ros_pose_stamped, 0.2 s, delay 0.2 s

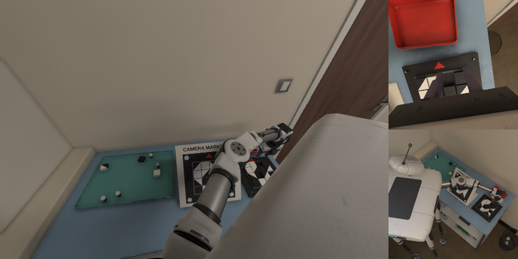R 374 -716 71, 17 -11 -98, -53 -85 0, 47. Base. Head -40 37. Camera 235 -57 667, 61 -52 -60, -65 -76 0
pose: {position: {x: 0.3738, y: -0.7160, z: 0.0713}, orientation: {x: 0.957, y: -0.271, z: 0.099, w: 0.029}}
gripper: {position: 0.0469}
base: {forward: 0.0000, left: 0.0000, turn_left: 0.000}
head: {pan: -0.706, tilt: 0.645}

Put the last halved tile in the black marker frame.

pose: {position: {x: 0.4828, y: -0.6776, z: 0.0990}, orientation: {x: 0.972, y: -0.210, z: 0.101, w: 0.023}}
